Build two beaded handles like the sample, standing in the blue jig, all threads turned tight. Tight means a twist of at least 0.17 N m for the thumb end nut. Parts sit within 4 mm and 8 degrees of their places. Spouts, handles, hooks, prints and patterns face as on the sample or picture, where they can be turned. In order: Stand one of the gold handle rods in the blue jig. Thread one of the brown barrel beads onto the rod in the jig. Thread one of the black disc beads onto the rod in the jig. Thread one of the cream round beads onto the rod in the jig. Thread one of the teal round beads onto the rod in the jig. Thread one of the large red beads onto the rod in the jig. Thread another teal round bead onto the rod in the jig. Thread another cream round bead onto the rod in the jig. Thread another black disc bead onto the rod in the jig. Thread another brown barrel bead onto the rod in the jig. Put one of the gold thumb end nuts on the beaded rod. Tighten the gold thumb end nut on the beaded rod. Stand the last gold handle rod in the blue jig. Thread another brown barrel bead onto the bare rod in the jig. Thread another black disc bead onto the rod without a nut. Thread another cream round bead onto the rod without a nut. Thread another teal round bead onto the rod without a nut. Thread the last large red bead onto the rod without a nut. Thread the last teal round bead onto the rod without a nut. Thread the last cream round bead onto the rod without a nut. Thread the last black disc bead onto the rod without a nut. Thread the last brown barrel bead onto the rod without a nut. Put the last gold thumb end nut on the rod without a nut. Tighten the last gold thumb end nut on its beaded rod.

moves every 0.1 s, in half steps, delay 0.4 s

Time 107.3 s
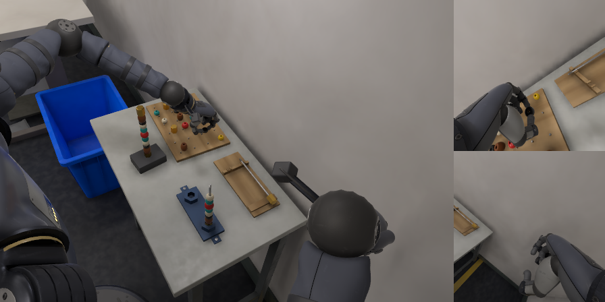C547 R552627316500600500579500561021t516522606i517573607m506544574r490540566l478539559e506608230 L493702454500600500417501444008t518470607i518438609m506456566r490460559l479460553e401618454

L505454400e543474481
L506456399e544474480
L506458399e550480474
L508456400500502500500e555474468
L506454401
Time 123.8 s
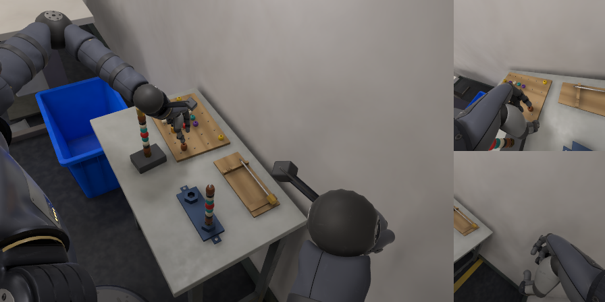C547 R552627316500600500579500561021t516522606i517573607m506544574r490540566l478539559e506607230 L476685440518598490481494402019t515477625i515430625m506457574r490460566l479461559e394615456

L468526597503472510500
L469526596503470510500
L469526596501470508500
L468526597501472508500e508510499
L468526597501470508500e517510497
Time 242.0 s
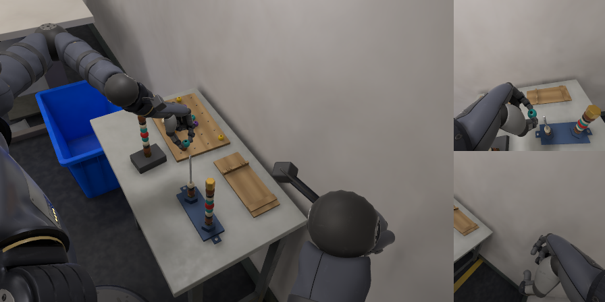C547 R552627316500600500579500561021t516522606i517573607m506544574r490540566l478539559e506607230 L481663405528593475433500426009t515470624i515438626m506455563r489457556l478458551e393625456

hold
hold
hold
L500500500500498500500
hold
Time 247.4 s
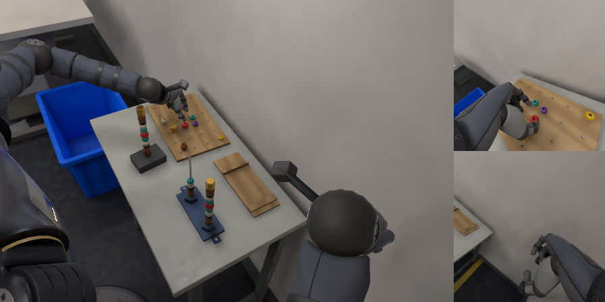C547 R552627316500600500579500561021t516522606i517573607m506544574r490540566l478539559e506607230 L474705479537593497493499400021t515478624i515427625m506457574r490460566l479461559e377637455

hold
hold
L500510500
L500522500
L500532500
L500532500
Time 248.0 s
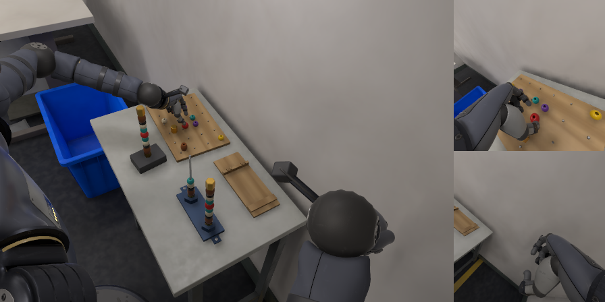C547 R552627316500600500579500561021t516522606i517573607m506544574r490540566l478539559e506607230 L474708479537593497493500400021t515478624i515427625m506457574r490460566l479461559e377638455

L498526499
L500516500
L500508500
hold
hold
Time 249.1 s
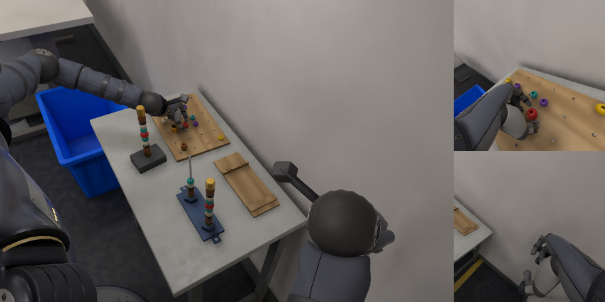C547 R552627316500600500579500561021t516522606i517573607m506544574r490540566l478539559e506607230 L474716480537593497493500400017t515476624i515430626m506457574r490460566l479461559e379642454

Lt500499500i500502499
Lt500495499i500505498m500500499r500500499l500500499
L500498500t501492498i501509498m500500497r500500497l500500497
L500484500i501508498l501500497
L500462500t501491498i501508498m500500497r500500497
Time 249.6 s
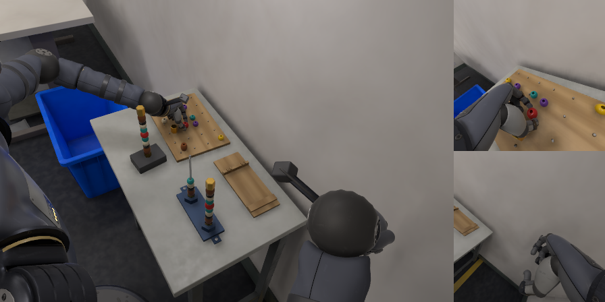C547 R552627316500600500579500561021t516522606i517573607m506544574r490540566l478539559e506607230 L474716480537593497493500400012t515473625i515435626m506457574r490460566l479461559e379642454

L498432499i501508498m500500497r500500497l501499498e486466510
L498406499m500500497l500500498e482456512
L502392494500502500500m500500497r500500497l500500498e480454510
L502390487500504500500m500500497l500500498e484458508
L503392475500506500500t500491498m500500497r500499497l500499498e485460507
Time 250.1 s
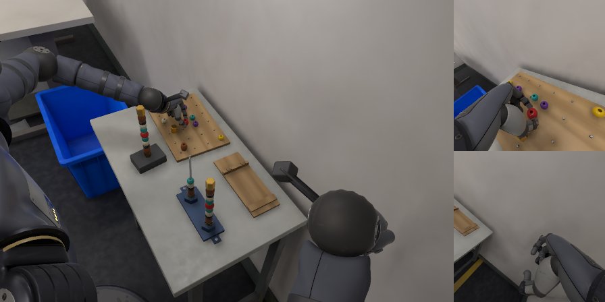C547 R552627316500600500579500561021t516522606i517573607m506544574r490540566l478539559e506607230 L474708480537593497493500400011t515472624i515436625m506457570r490460562l479460556e377639455

L505398462500510500500e487462505
L507408446500516500500m500500497r500499498l500499498
L507420429500520500500
L508438413499522502500
L511452405499524502500m500499499r500499499l500499499
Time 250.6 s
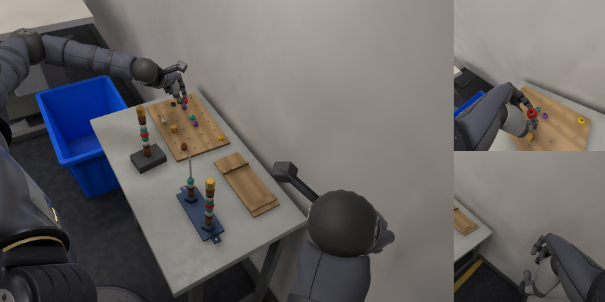C547 R552627316500600500579500561021t516522606i517573607m506544574r490540566l478539559e506607230 L474679474537593496488500401011t515472624i515436625m507456565r490459558l478459553e373627457

L514468397500526500500e515488503
L512482393500528500500e520490502
L512492390499528502500t501491498m500499500r499499499e532496500
L512494390497530500500e536502498
L513496392498530499500e541502497
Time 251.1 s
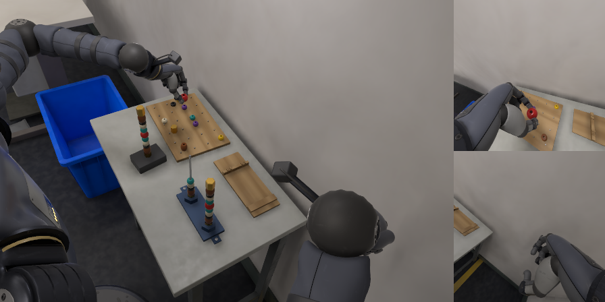C547 R552627316500600500579500561021t516522606i517573607m506544574r490540566l478539559e506607230 L477663450535593489468501405011t515472624i515436625m507456563r490458556l478458551e374622458

L513498392500528500500e552502496
L512498393500528500500e556504493
L512498400500526500500e553504494
L507508431499518502500e543506491
L503516465499510502500e521508495
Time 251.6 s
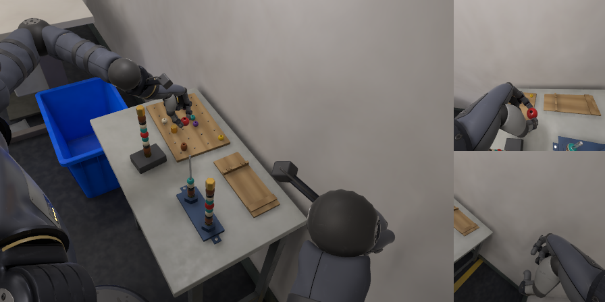C547 R552627316500600500579500561021t516522606i517573607m506544574r490540566l478539559e506607230 L480662421531593480444500417012t515472624i515436625m507455563r489457556l478458551e385622457

L501516488e506508499
L501508496
hold
hold
hold
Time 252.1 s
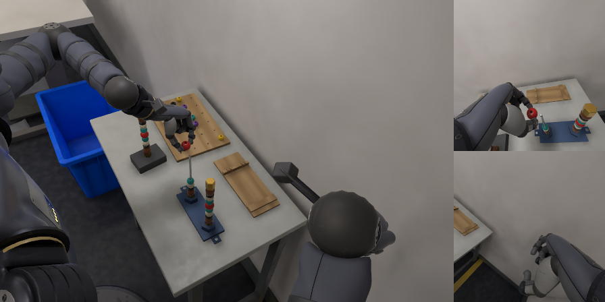C547 R552627316500600500579500561021t516522606i517573607m506544574r490540566l478539559e506607230 L481664405527593475433500426012t515472624i515436625m507455563r489457556l478458551e394624456

L503500495498500499500
L510502490497500500500
L513502485496500502500
L513502485496500502500
L509506491
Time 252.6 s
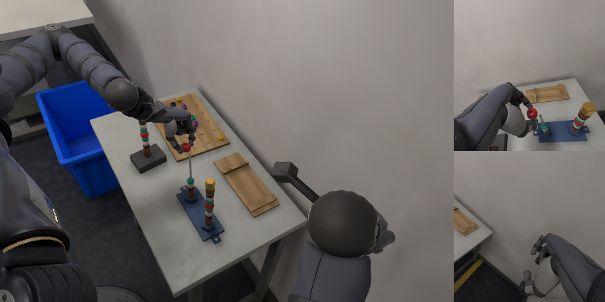C547 R552627316500600500579500561021t516522606i517573607m506544574r490540566l478539559e506607230 L482664404527593475433499426012t515472624i515436625m507455563r489457556l478458551e395624455

L501508498
L497512500
L499516502
L500532500
L500552500
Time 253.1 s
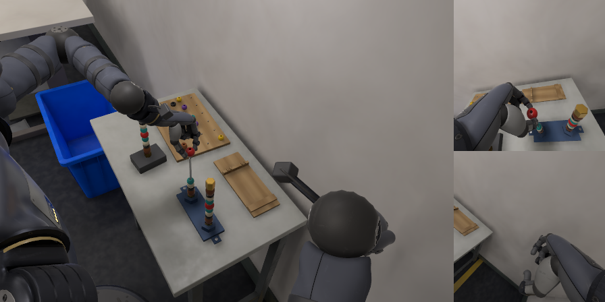C547 R552627316500600500579500561021t516522606i517573607m506544574r490540566l478539559e506607230 L484666401526593473433497426012t515472624i515436625m507455563r489457556l478458551e399626454

L500572500e496532495
L500582500
L498578499
L498564499
L500544500
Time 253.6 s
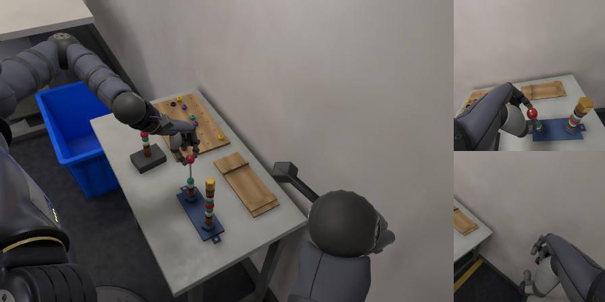C547 R552627316500600500579500561021t516522606i517573607m506544574r490540566l478539559e506607230 L484677401526593473433497426012t515472624i515436625m507455563r489457556l478458551e398631454

L500524500
L500510500
hold
hold
Lt501493498i501506498
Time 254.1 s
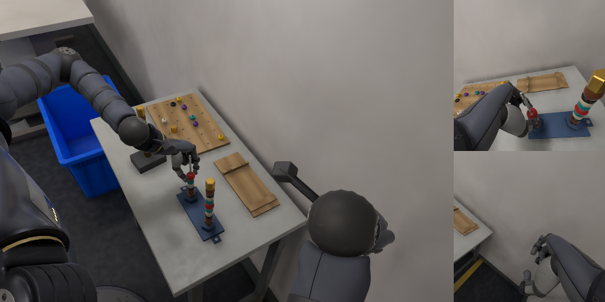C547 R552627316500600500579500561021t516522606i517573607m506544574r490540566l478539559e506607230 L484692401526593472433497426012t515472624i515436625m507455563r489457556l478458551e396640452

Lt500498500i500502500
Lt500501500i500499500
L499498502t500502500i500498500
L495486504t500503500i500497500
L489466509t500504500i500496500e487474511
L480436518t500503500i500496500m500501503r500501502l500501501e476456517
L472418532m500501506r500502506l501503503e463444518
L477434557r500501504l501503504
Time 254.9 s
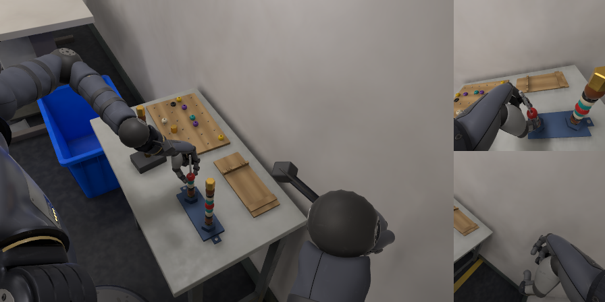C547 R552627316500600500579500561021t516522606i517573607m506544574r490540566l478539559e506607230 L484692401526593473433497426014t515474624i515434626m507455563r489457556l478458551e396639452

L484464584500498500500m500500506r500501503l501501506
L493494603500496500500m500500505r500500505l501500504
L499516608500496500500m500501504l501500503
L503526610503496500500m499500502r500500504l500500502
L503526610503496500500m499500502l500500502
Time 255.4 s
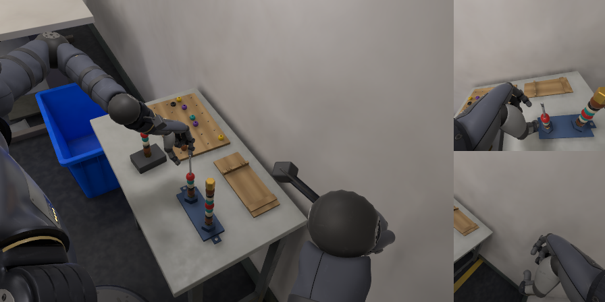C547 R552627316500600500579500561021t516522606i517573607m506544574r490540566l478539559e506607230 L479676411526593473433497426019t515477624i515429626m507456568r490459560l478461554e384628457

L501526609501496498500e471494499
L501526609501496498500m500500501e481496499
L501524609501496498500e488500499
L502526607501494498500e500500500
L504524608
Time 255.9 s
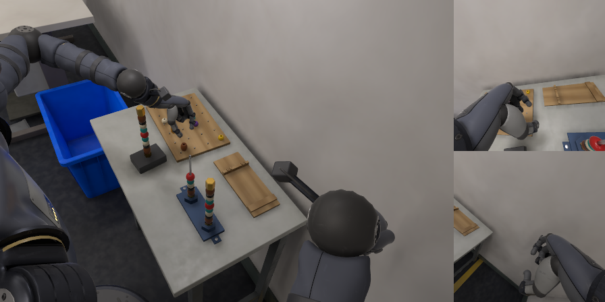C547 R552627316500600500579500561021t516522606i517573607m506544574r490540566l478539559e506607230 L479681441527593474436498424019t515477624i515429626m506456574r490460566l478461559e372627457

L502526607503496500500
L502534604503496500500
L501542599501496498500
L500562579501496498500
L501580554
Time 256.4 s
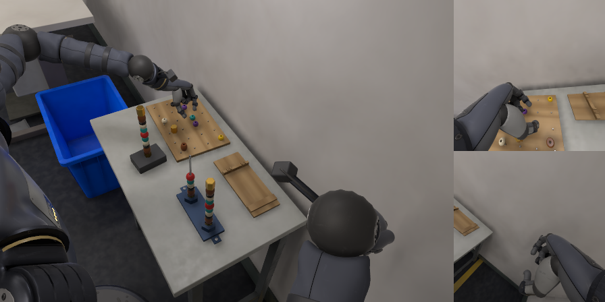C547 R552627316500600500579500561021t516522606i517573607m506544574r490540566l478539559e506607230 L480687467529593476438499421019t515477624i515429626m506456574r490460566l478461559e371627457

L500572527
L501548508
L500524500
hold
hold
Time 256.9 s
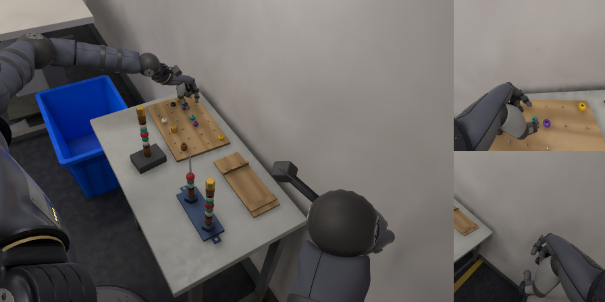C547 R552627316500600500579500561021t516522606i517573607m506544574r490540566l478539559e506607230 L480703491530593477440500420019t515477624i515429626m506456574r490460566l478461559e379635456

hold
L500510500e504496501
L500522500
L500530500
L498536499
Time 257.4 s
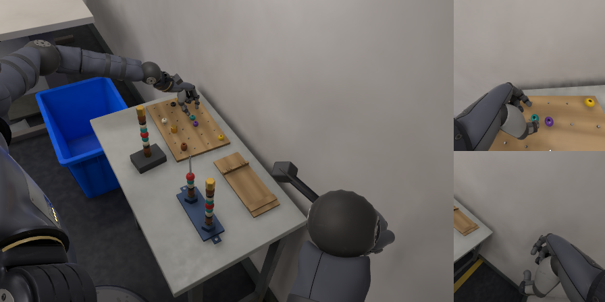C547 R552627316500600500579500561021t516522606i517573607m506544574r490540566l478539559e506607230 L480708491530593478441500420019t515477624i515429626m506456574r490460566l478461559e380636455

L500528500
L500518500
L500506500
hold
L500500500
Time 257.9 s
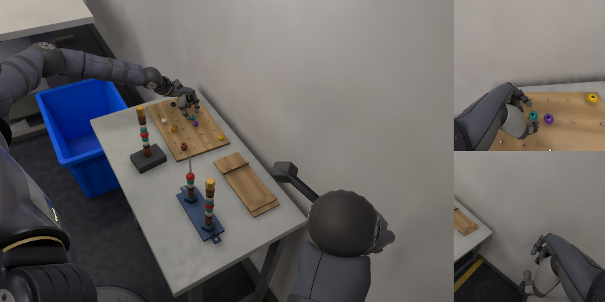C547 R552627316500600500579500561021t516522606i517573607m506544574r490540566l478539559e506607230 L480715491530593478440500420019t515477624i515429626m506456574r490460566l478461559e383639455

hold
Lt501496500i500505500
Lt501495500i500506500
Lt500495500i499506500
Lt500496500i500506500
Lt500496500i501506500
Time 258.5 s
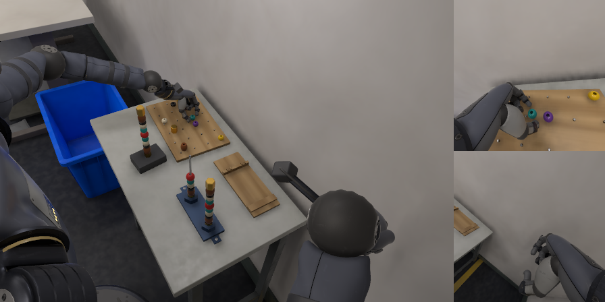C547 R552627316500600500579500561021t516522606i517573607m506544574r490540566l478539559e506607230 L480717491530593478441500420018t515476624i515430626m506456574r490460566l478461559e383640454

Lt500496500i501507500
Lt500497499i500505498
Lt501493498i501508497m500500497r500500498l501500498
L500498500t501491497i501508497r500500497
L500486500t501489497i501508498m500500497l501500497
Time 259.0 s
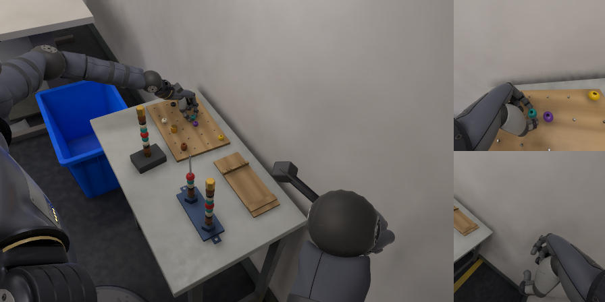C547 R552627316500600500579500561021t516522606i517573607m506544574r490540566l478539559e506607230 L480716491530593478441500420009t515471625i516437626m506456574r490460566l478461559e383640454

L500468497m500500497r500500497
L499442487m500500497r500500497l501500498
L500422473t501491498i502509497m500500497l500500498
L501420447m500500497r500500497l500500498
L501432427500502500500e471470506
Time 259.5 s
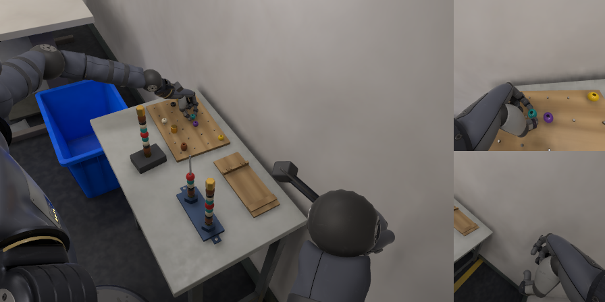C547 R552627316500600500579500561021t516522606i517573607m506544574r490540566l478539559e506607230 L480715491530593478441500420008t515471624i515438626m506456571r490460563l479461557e383639455

L503446414499504502500m500500497r500499497l500499498e473476503
L503456406499504502500e482484502
L502462404500504500500i500508498m500500497r500499498l500499498e487490501
L503460406500504500500
L503460406
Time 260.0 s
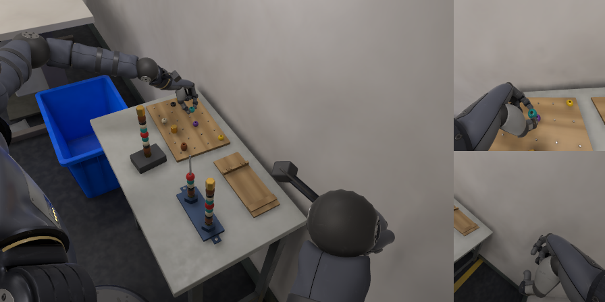C547 R552627316500600500579500561021t516522606i517573607m506544574r490540566l478539559e506607230 L480696479530593478440501420009t515471624i516439625m506456567r490460559l479461554e375631457

L502460404497504500500m500499499r500499499l500499499
L502460404498506499500
L504460405e520492502
L504462405499504502500e529490504
L502460404499504502500e538488502
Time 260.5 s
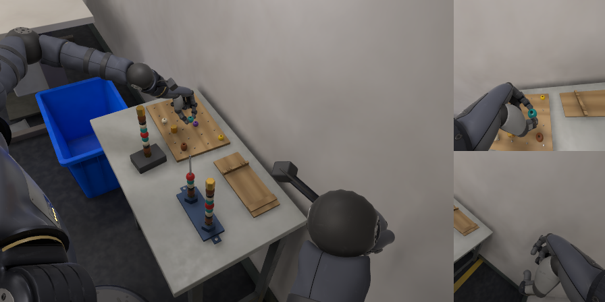C547 R552627316500600500579500561021t516522606i517573607m506544574r490540566l478539559e506607230 L481684450529593477438500422009t515470624i515438626m506456563r490459557l478459551e372629457

L502460404500504500500
L503460406500504500500
L502462408
L503464416499504502500
L502474438
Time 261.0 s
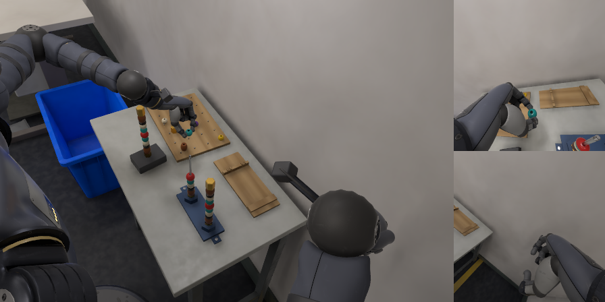C547 R552627316500600500579500561021t516522606i517573607m506544574r490540566l478539559e506607230 L481673424529593476435501424009t515470624i515438626m506455563r490458556l478458551e381626457

L501484461
L500492480
L500496493
hold
hold
